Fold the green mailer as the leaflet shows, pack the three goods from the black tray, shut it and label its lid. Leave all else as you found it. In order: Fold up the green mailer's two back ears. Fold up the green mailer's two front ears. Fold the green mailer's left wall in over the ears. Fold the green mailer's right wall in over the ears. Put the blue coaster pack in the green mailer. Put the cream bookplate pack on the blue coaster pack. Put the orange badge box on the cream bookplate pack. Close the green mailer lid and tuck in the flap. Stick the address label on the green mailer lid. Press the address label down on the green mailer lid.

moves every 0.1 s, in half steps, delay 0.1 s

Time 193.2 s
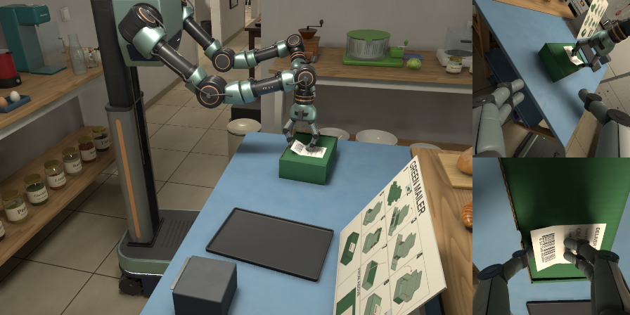C529 R552662564494599491593502462044t500466645i512527646m488527646e476618583 L565641640506559419429446455086t500552645i512450647m488448647e484623700

R493508505t500499500i500505500m500504500
R490508506t500497500i500507501m500504500
R488508505t500499500
R490508506t500498500i500509502m500505500
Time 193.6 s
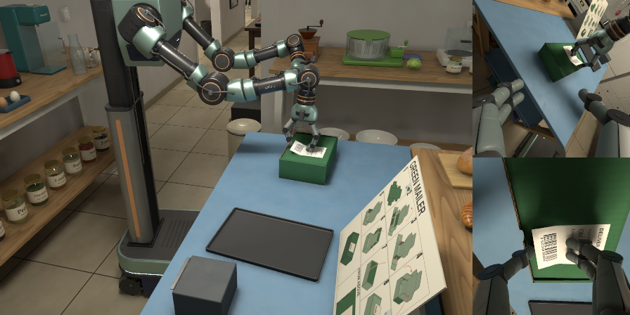C529 R551662565492599492592505462049t500465645i512531645m488531646e479615583 L564641640506559419429446455086t500552645i512450647m488448647e484623700

R491508504t500499500m500503500
R491506504t500498500i500509502m500504500
R492502503t500499500m500501500
R494492503t500498500i500509501m500503500
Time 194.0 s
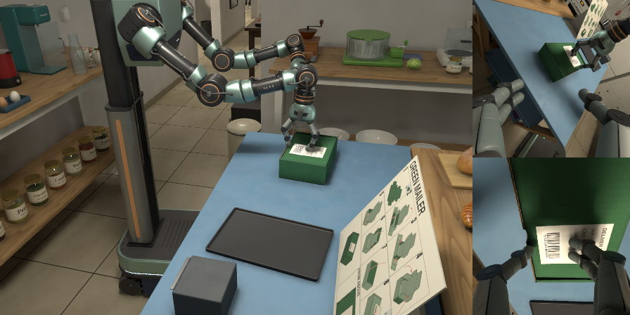C529 R550661565492599492593504462054t500464645i512535646m488535646e477617583 L564641640506559419429446455086t500552645i512450647m488448647e484623700

R494476503t500498500i500509501
R495472502i500503500
Ri500497499
Ri500495499
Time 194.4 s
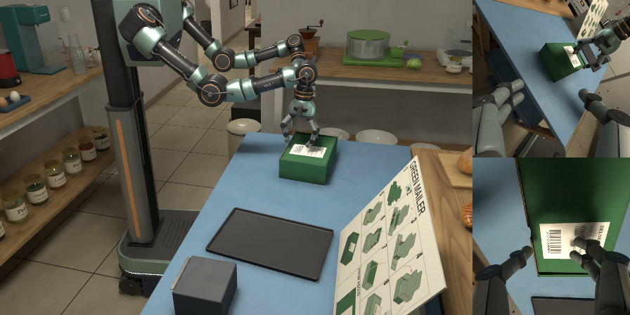C529 R550658565491599492593505463061t500462645i512543647m488537646e477617583 L565641640506559419429446455086t500552645i512450647m488448647e484623700

hold
Ri500497500
R499498502
R504498500
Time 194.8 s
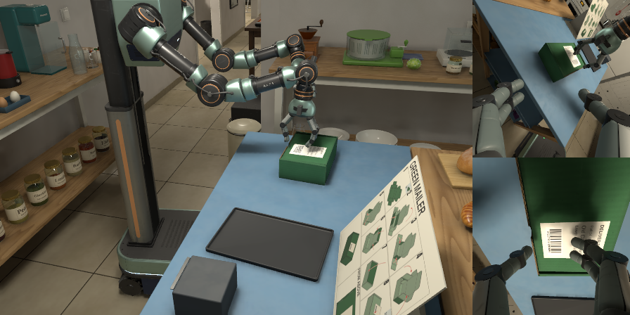C529 R549658565491599492593505462059t500462645i512538646m488537646e477617583 L565641640506559419429446455086t500552645i512450647m488448647e484623700

R524496492497498496500
R541496486497498494500
R541502486498498495500
R528510490
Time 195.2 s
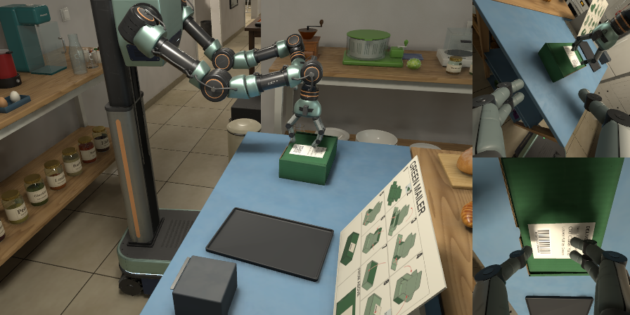C529 R556658563494599491593502463058t500462645i512537647m488537646e481612583 L565641640506559419429446455086t500552645i512450647m488448647e484623700

R512516495500500500500
R503520499501500503500
R497520501501500503500
R496516503
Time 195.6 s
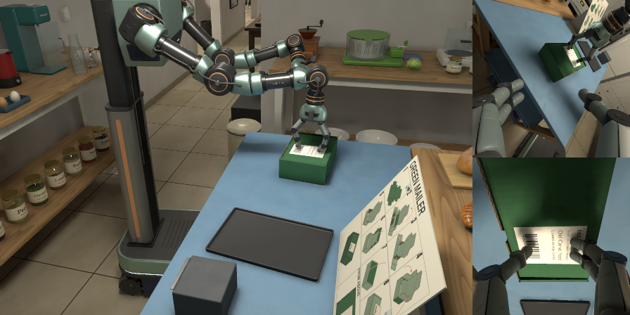C529 R559661562493599491593504464058t500462645i512536646m488537646e484607582 L565641640506559419429446455086t500552645i512450647m488448647e484623700

R494516503498500495500
R492512503495500488500i500502501
R492498503i500503502
R494486503501500503500
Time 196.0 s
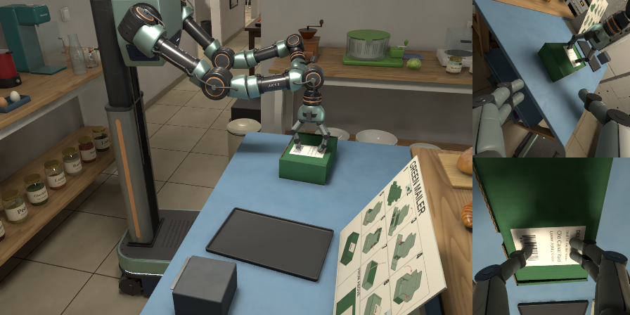C529 R559662562500599489593496463057t500462645i512536646m488537646e482611583 L565641640506559419429446455086t500552645i512450647m488448647e484623700

R497484501i500503501
Ri500499500
hold
hold
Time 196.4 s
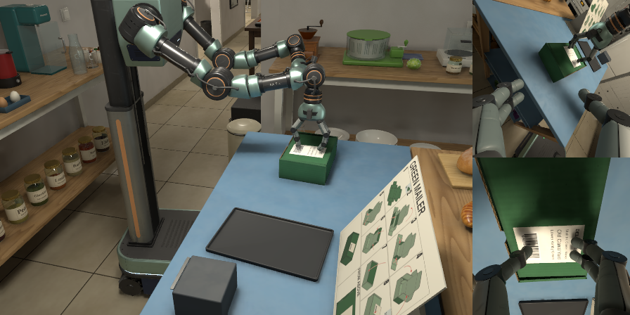C529 R559660562498599490593498463059t500462645i512538647m488537646e482611583 L565641640506559419429446455086t500552645i512450647m488448647e484623700

hold
hold
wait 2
R494492499499500497500t500499500i500501500m500501500
R482470495498500490500t500491500i500509500m500509500
